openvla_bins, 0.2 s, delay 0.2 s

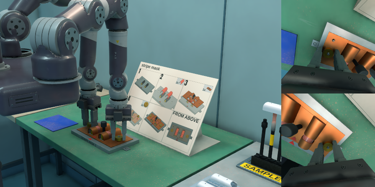R -84 165 1359, -1 96 28, 100 1 0, 29. L -213 126 1492, 1 95 30, 82 16 -55, 37. Base. Camera 595, 0 -96 -29

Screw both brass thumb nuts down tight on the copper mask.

128 128 128 128 43 103 114 127 128 128 128 41 102 114 128 128 128
